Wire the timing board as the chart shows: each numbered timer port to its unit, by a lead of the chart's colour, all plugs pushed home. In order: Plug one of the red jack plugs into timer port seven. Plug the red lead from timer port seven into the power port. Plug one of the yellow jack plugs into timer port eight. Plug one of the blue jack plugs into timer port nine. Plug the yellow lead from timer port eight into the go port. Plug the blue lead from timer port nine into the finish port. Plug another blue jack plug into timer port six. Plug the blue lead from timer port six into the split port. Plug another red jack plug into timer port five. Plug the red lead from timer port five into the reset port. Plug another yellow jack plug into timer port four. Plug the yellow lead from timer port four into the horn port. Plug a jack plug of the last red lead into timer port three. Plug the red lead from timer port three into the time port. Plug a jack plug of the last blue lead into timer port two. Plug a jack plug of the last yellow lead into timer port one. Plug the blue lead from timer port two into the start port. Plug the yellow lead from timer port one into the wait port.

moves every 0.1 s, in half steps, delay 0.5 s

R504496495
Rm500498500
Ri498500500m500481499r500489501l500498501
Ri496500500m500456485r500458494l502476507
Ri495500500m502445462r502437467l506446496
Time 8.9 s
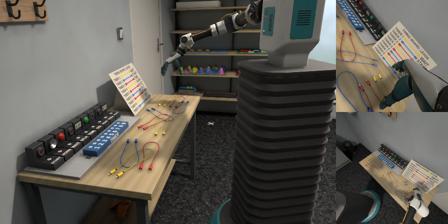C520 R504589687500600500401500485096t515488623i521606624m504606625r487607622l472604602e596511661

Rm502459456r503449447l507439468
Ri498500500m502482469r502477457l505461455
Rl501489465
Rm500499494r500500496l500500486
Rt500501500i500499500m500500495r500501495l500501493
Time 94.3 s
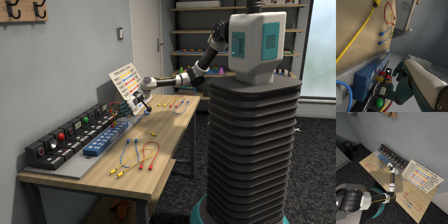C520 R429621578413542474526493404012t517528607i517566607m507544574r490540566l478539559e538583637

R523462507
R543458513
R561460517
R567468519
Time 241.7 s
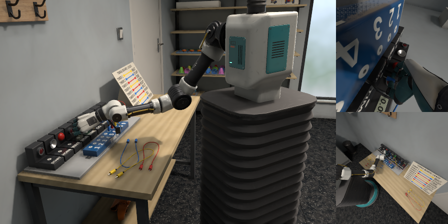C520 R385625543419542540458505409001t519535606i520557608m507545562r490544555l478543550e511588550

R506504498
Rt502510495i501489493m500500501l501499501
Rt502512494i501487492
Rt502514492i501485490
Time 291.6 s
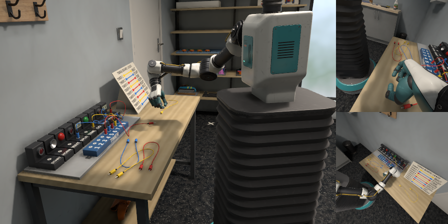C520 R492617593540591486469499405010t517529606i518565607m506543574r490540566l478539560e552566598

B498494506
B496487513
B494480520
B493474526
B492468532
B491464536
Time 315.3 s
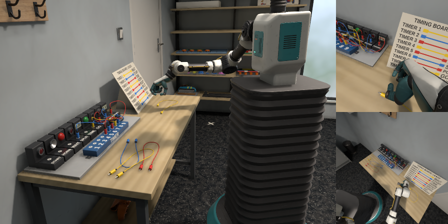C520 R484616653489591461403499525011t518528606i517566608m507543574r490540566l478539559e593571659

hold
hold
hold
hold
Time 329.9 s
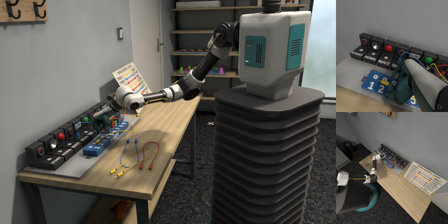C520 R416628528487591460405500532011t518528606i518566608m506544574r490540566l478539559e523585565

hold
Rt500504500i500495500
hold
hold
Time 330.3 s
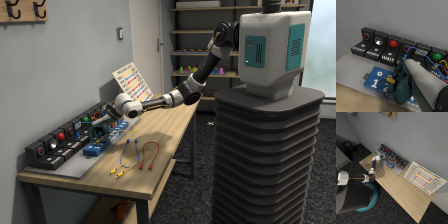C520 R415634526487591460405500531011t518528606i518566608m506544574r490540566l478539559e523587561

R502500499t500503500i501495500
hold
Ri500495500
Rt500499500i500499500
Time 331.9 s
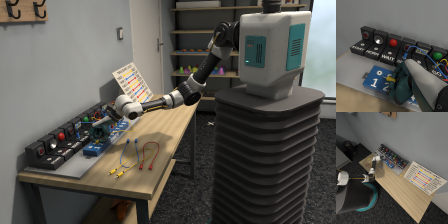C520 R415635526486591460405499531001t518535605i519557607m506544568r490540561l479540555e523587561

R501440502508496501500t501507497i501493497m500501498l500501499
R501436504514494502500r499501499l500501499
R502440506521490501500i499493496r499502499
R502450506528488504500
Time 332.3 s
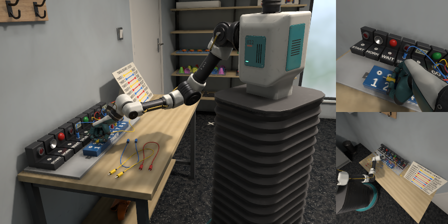C520 R415633526487591460405500531000t518535605i519556607m506544564r490541558l479540552e523587562

R502462506534486504500
R500472507534484504500
R500474507534484504500
R502476509534486504500
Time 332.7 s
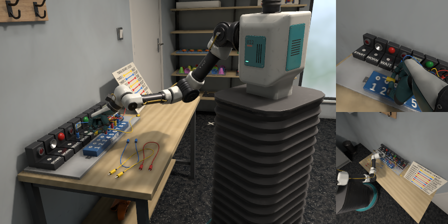C520 R415622527487593467404496528001t518535606i519557608m506545562r490541556l478541551e522584565

R503478508535486506500
R503480508536484505500
R503484508535484503500
R503484510535486503500
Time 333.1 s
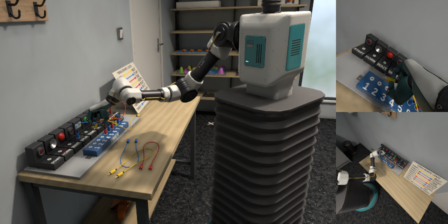C520 R415615530486598489402488515001t518535606i519557608m506545562r490543556l478542551e520584564

R503486510534486504500
R503488508535484506500
R503490508535484506500
R505494509535486506500
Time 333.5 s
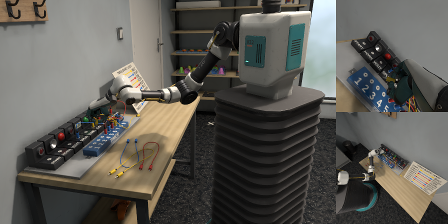C520 R415611533483598513402483500001t518535606i519557608m506545562r490543556l478542551e519585560

R503494510535486506500
R503496510535484503500
R503498510535484503500
R504500512534486504500
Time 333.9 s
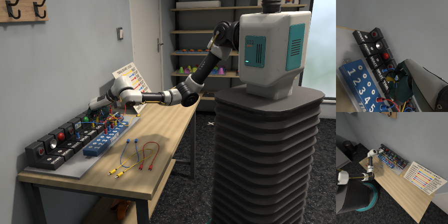C520 R415609536476589538403481483001t518535606i519557608m506545562r490543556l478542551e521587556

R506500511535486506500
R506504511535484506500
R504508512534484504500
R504512512534486504500
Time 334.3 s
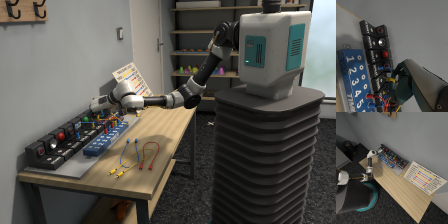C520 R415608539469578555406485469001t518535606i519557608m506545562r490543556l478542551e522589554

R503516510529488505500
R503522508524490505500
R502524506517492502500
R502522503508496501500
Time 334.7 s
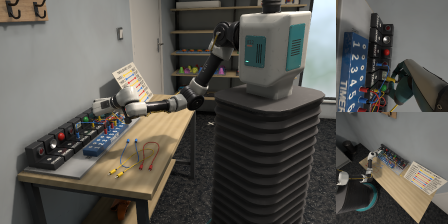C520 R415609542460561569411491455001t518535606i519557608m506545562r490543556l478542551e526591554

R503516500503498500500
hold
hold
hold
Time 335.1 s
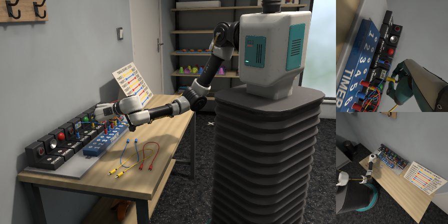C520 R415613545452544576416499446001t518535606i519557608m506545562r490543556l478542551e530592554

hold
hold
R501496502
hold
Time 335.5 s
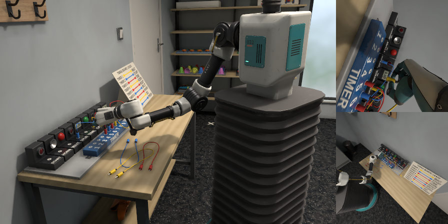C520 R415616545451543576416500446001t518535606i519557608m506545562r490543556l478542551e530593554

hold
Rt502508496
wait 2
R502506499501500502500
R502518499500500503500
R500532497498500504500
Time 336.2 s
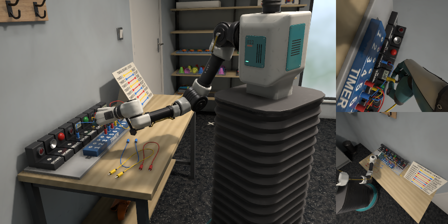C520 R415616545451543576416500446001t518535606i519557608m506545562r490543556l478542551e530593554

R500538497499500506500
R502528499
R503516498
R502504499498500501500
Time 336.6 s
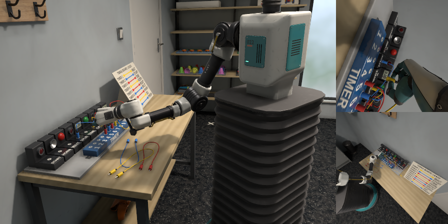C520 R415617545451542576416500446001t519534606i519557607m506545562r490543556l478542551e530593554

R502498499
hold
hold
R503498500
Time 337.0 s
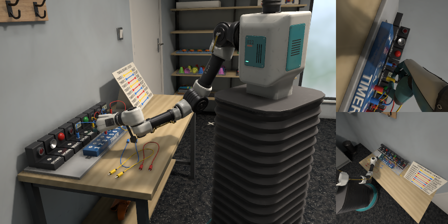C520 R415624545450541576416497446001t519534606i519557607m506545562r490543556l478542551e531593552

R503500500
R503504500
R503506500
R502506499
R503504498
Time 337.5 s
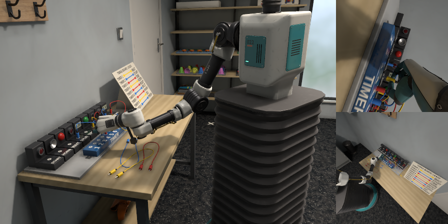C520 R415625545449542576416496446001t519534606i519557607m506545562r490543556l478542551e531593552

R503502498
Rt501509495i501492496
Rt502511494i502490495
Rt502513493i502489494
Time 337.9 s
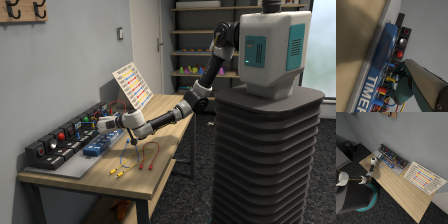C520 R415627545449542576416496446001t519534606i519556607m506545562r490543556l478542551e531594552

R501500502t502516491i503485491
R503506500t503519488i504482488
R503512500t503520487
R506516501t503522487i504480487
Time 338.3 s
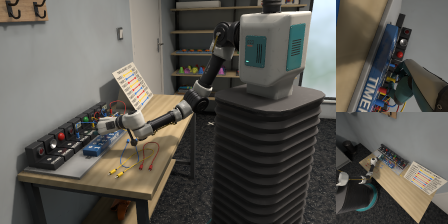C520 R415627544449541576416496446001t518535606i519556607m506545562r490543556l478542551e531594552

R507518502t503521487
R508524504
R506528505
R506524505
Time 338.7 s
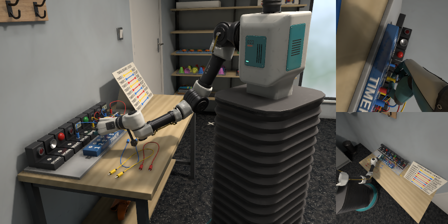C520 R415628545449541576416496446001t518535605i519556607m506545562r490543556l478542551e531594552

Rt504520488i505479485
hold
hold
R505510504502500499500
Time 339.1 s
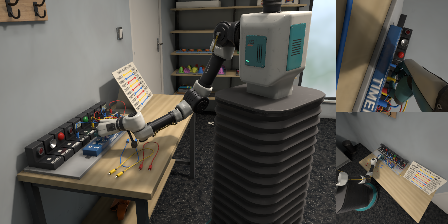C520 R415630545449541575416495446000t516536605i519557608m506545562r490543556l478542551e531594551

R504506502
R504502502503500500500
R503498500t504515491i504483489
R503498500t501506497i501494497
R503498500t499499500i500501500
R503498500500500500500t499497500i499503500
Rt499495500i499505500
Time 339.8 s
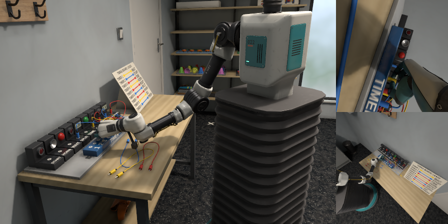C520 R415631545449541575416495446000t516536605i518557608m506545562r490543556l478542551e531594551

Rt501492500i499508499m500499505r500498504l501498502
R503496500t501495501m500499506r500499504l501498505
Rt502498501i500503500m500501507r500498507l500499504
R502494499m500500506l500499503
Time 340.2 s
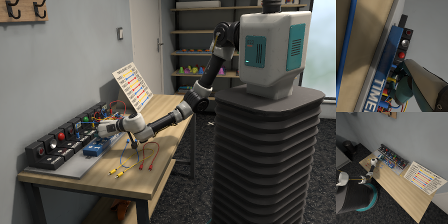C520 R415630544449541576416495446001t516535606i518558608m506545562r490543556l478542551e531594551

R504488495m500500505r500500503l500500502
R508480491m500499504r500500502
R512466486r500500502l501500502
R514456482r500500502
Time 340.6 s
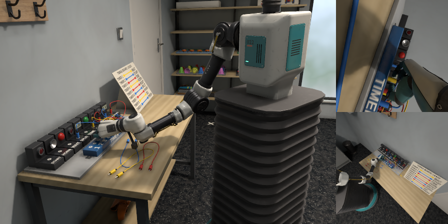C520 R415631545449541576416495446012t516528606i517566608m506544566r490541559l479540553e531594551

R514456482r500500502l500500502
R511464484
R507478490l500500501
hold
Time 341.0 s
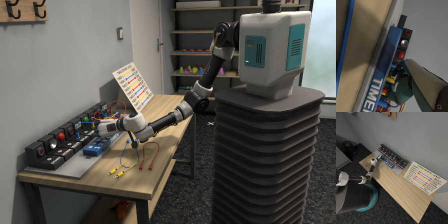C520 R416629544449541576416495446012t517528606i518566608m506544573r490541564l478540557e532594551

hold
hold
R503486498
R505474494
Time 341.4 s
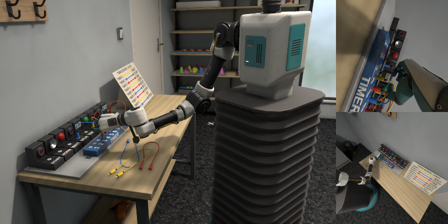C520 R418621540449541575416495446012t517528606i518566608m506544574r490540566l478539559e534595551

R515466481
R526462462
R537464449
R539470442
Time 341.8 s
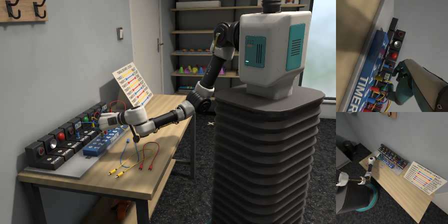C520 R418620540449541576416495446012t517528606i518566608m506544574r490540566l478539559e534595551

R532480453
R521486469
R512492486
hold
